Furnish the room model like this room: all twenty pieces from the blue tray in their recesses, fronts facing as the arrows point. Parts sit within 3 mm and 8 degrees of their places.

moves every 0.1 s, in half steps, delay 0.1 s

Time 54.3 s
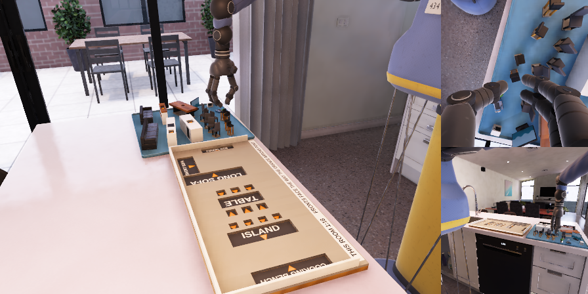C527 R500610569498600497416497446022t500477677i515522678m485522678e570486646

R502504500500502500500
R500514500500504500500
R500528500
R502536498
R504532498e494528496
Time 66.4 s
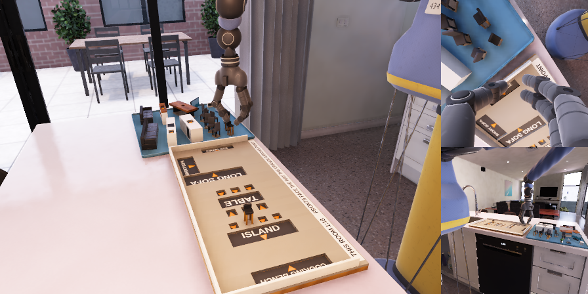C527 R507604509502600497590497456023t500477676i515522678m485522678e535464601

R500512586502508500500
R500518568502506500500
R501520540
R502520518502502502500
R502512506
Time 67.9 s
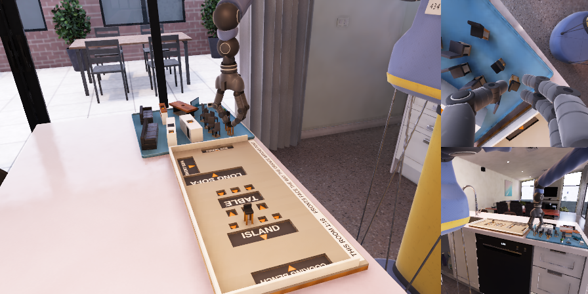C527 R507616531502600498586497449023t500477676i515522678m485522678e545483621

R502510498
hold
hold
R504496498t500504500i500496500m500497500
Ri500495500m500496500
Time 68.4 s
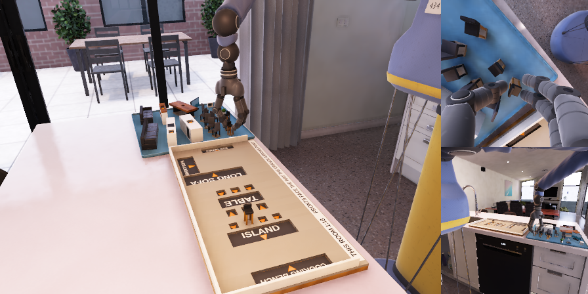C527 R507619531502600498586497449023t500477676i515522678m485522678e544485621

Rt500504500i500495500
Rt500504500i500495500m500496500
Rt500504500i500495500m500496500
Rt500501500i500495500m500499500
Rt500499500i500495500m500501500
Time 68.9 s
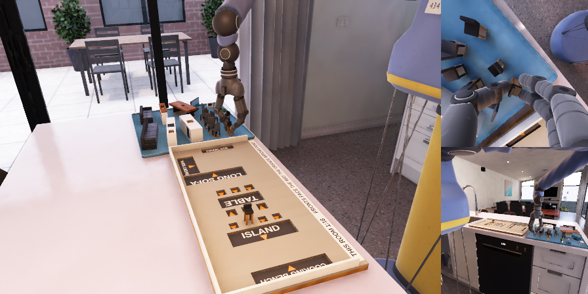C527 R507619531502600498586497449013t500482677i515516678m485518678e544485621

Ri500495500
Ri500495500
Rt500501500i500499500m500499500
Rt500504499i500498499m500497499
Rt500507498i500497498m500494498
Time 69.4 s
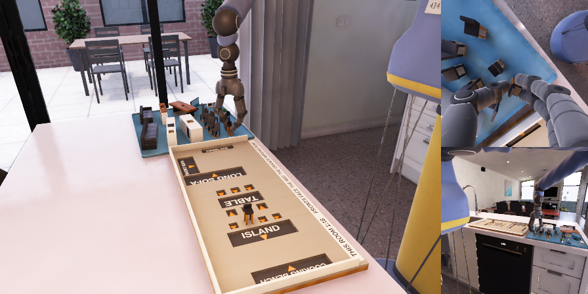C527 R507619531502600498586497449011t500481677i515509678m485519678e544485621

Rt500508497i500495498m500493498
Ri500496498
Rm500492498
hold
hold
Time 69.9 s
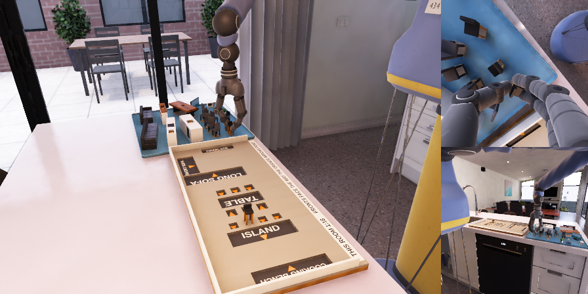C527 R507619531502600498586497449005t500484676i515506676m485518678e544485621

R502478498
R504456494
R505442472500502500500
R509442444502504500500
R512456416504506500500e456474435
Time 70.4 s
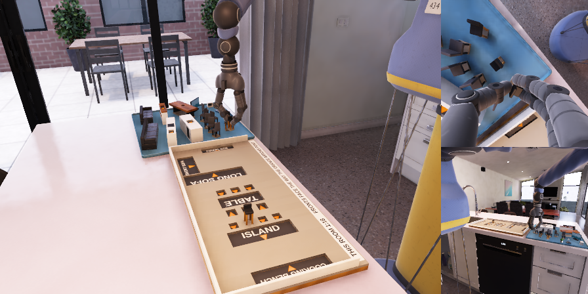C527 R507612528502600497586497449005t500484676i515505676m485518678e544483621

R514474396504508498500e444478413
R513488392504510498500e444488409
R513494394502510500500e448498405
R515496394502508500500m500491497e452498405
R515496392502508498500e454500399
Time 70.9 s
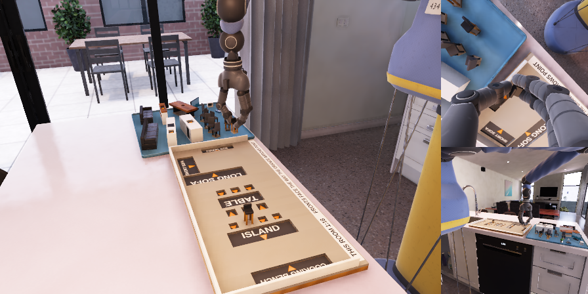C527 R510606503502600501582498442005t500484676i515505676m485518678e530477598

R515496392502508498500e460502401
R515496390502508500500e464502399
R515498392502508500500
R515496394502508500500
R515498392502510500500
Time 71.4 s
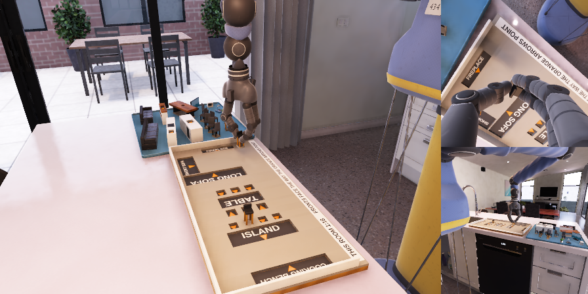C527 R513606474504600503577499436005t500484676i515505676m485518678e519477569

R515498392502510498500e481500390
R515496394502508498500e491470380
R513496394502508500500e495476384
R513496392502508500500e497500392
R515498392502508500500e500514398
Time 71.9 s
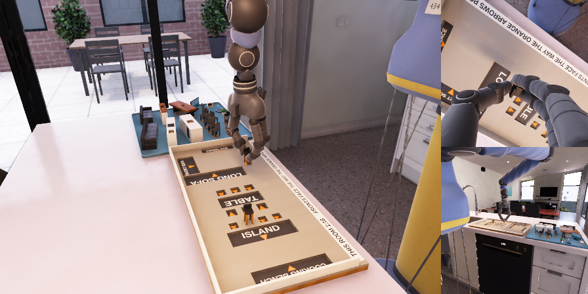C527 R516606445506600506572500430005t500484676i515505676m485518678e515474537

R513500394502508500500e504518398
R515500394502508498500e509514394
R516504396502508500500
R516508402502508500500
R512516416500508500500
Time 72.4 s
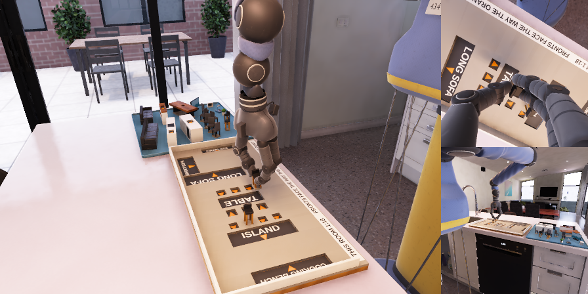C527 R519607416508599508566501425005t500484676i515505676m485518678e517477508

R508524436500506500500
R507526460500504500500
R506522480
R504512492m500490496
hold
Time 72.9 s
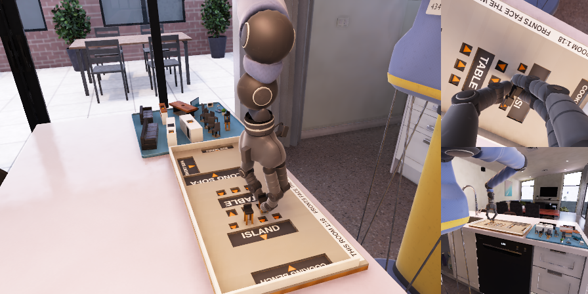C527 R521613401509599509562501422005t500484676i515505676m485518678e520484493

hold
hold
hold
hold
R502500500
hold
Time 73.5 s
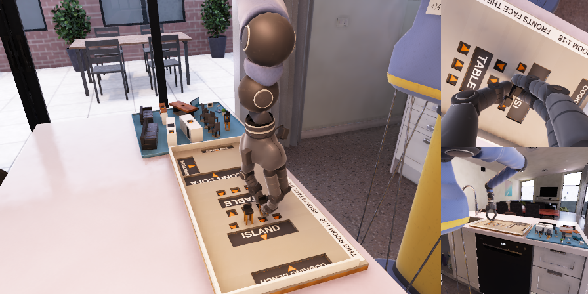C527 R521613401509599509562501422005t500484676i515505676m485518678e520484493

Rt500505499i500500501
hold
hold
R504500500498498500500i500499499m500491497
R502504500498494500500
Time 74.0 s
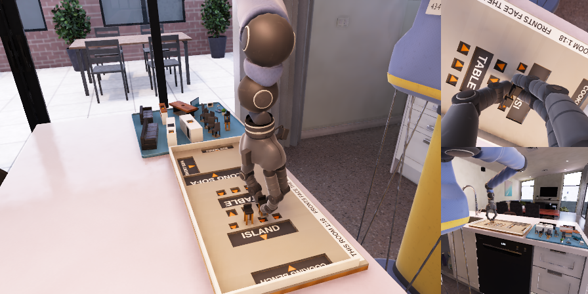C527 R521614401509599508562501422005t500483677i515505677m485517678e520484493

R502506500498492500500
R502506498496492500500
R502504498
R502504498
R502504498
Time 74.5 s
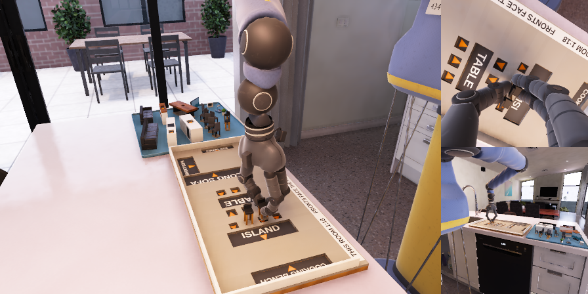C527 R521616401509599506566499425005t500483677i515505676m485517678e519485494

R502502498e502498494
R502500496e504498488
R500500494e502504492
R504504500492500504500
R506504506486500508500
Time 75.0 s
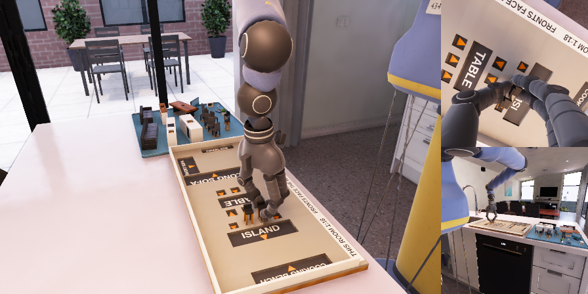C527 R520617400508600506566499425005t500483677i515505676m485517678e520485493

R508504510482500510500
R508504510482500508500
R506502506488500506500
R504500500496500502500
hold
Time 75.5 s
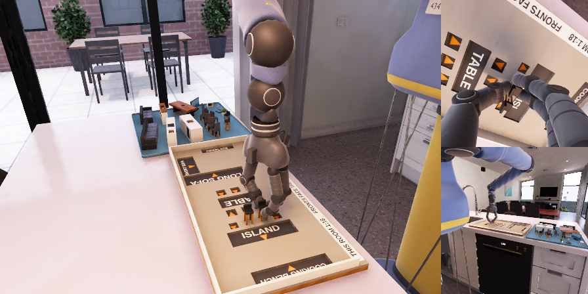C527 R521618402501600493567494426005t500483677i515505676m485517678e516487506

Ri500501501
Rt500505498m500493497
Rt500502499i500501500m500498499
R502498500t500499500m500501500
Rt500497500i500502499m500502500
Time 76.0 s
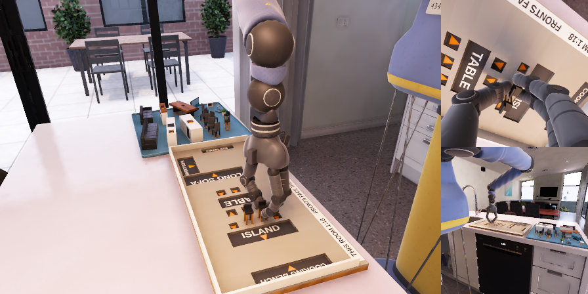C527 R521618402501600493567494426006t500483676i515506676m485518678e516487506

Rt500496500i500503500m500503500
Rt500495500i500505500m500504500
Ri500511501
Rt500498500i500511502m500501500
R502494500i500509502m500498500
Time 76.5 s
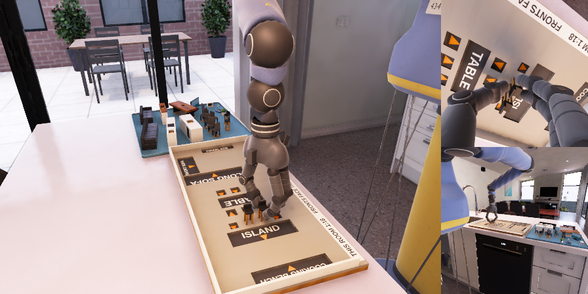C527 R521618402501600493567494426017t500478677i515513676m485522678e516487506

R502478502500502500500i500505501m500498500
R502460510500506500500
R499446534502516500500
R496442564502528500500t500499500i500503500m500501500e494470564
R492456588500534500500e492476588
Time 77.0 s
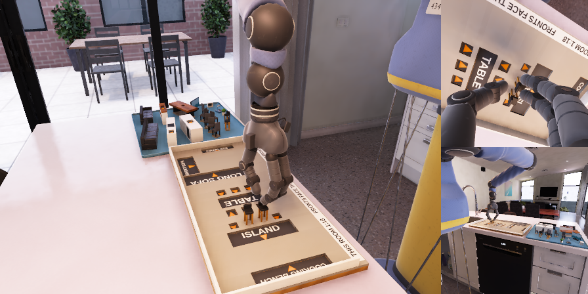C527 R521610407501600493560494420020t500478677i515520678m485521678e516483511

R488472602500534500500
R489488606502534498500m500501500
R490494604502534498500
R490496604502536498500e502504602
R491498606502536498500e508498598
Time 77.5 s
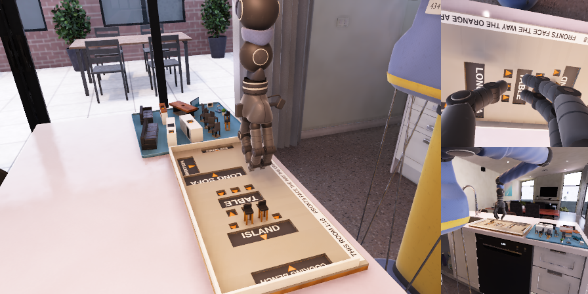C527 R518604435499600493531494405023t500477677i515522678m485522678e514480538

R491498606502534498500
R491498608502534500500
R489496606502534500500
R491498606502536498500e524504601
R491498606502534498500e528504595
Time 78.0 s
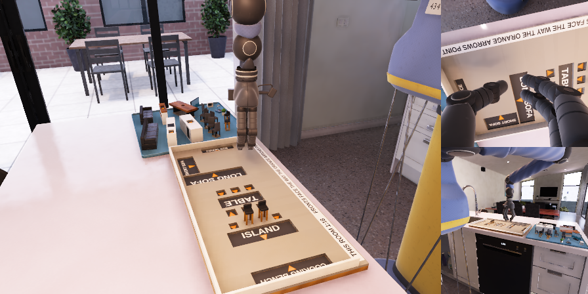C527 R514604465498600495499495400023t500477677i515522678m485522678e518481566

R490498604502534498500e532506597
R490498604502534498500e536510597
R489498606502536500500e540512597
R491498606502534500500e544510595
R491498606502534498500e548510593
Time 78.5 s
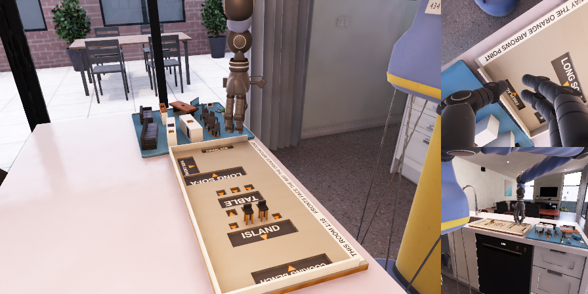C527 R511604494498600496466495406023t500477677i515522678m485522678e528482594

R491498606502534498500e552512591
R491496606500536500500e558510589
R491496606500536500500
R491496606500534500500
R491498606502534498500
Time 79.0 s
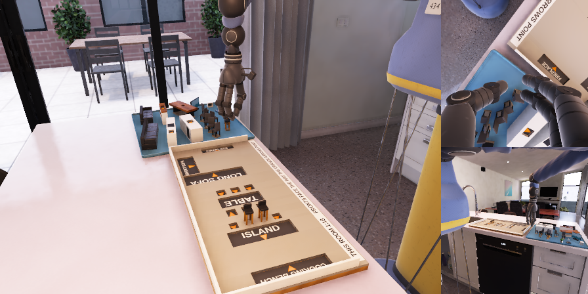C527 R508604523498600496438496422023t500477677i515522678m485522678e543484619

R490498604502534498500e562512569
R490502600502534500500e562512565
R490506598502534500500e562516563
R492512584500528500500e553518551
R494516566500522500500
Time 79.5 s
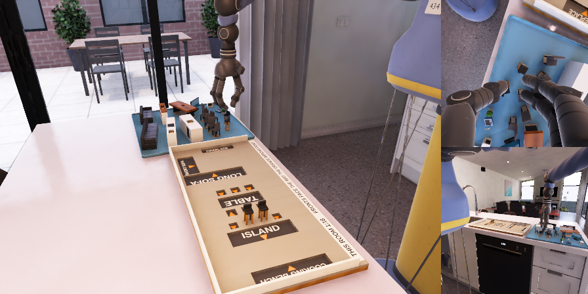C527 R505606551498600497416497445023t500477677i515522678m485522678e560488638

R497520542502516500500
R500518520502510500500
R500510508
R502502502
hold
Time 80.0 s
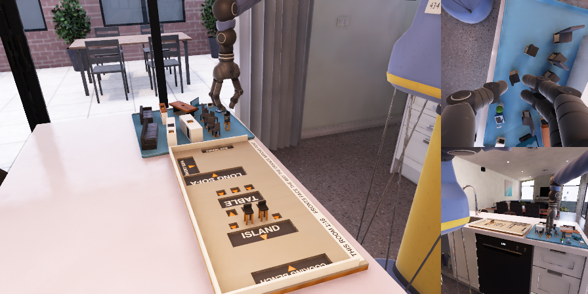C527 R503611560499600498411498454023t500477677i515522678m485522678e566491643

hold
hold
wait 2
R502496496
hold
R502496498
